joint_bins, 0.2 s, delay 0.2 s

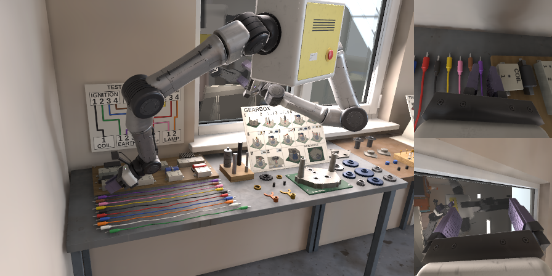R joints -33 6 -35 139 34 18 6, 283 -63 1185, 85 20 48, -52 38 76, 94. L joints 40 58 -106 83 -5 -69 -34, 388 553 807, 48 68 -54, 82 -58 0, 18. Torso joints 501. Base. Camera -616 1082 1411, 65 -67 -35, -71 -70 3

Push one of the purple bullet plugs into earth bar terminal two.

128 128 128 128 128 128 128 255 126 125 128 119 126 134 130 50 128 128 128 128
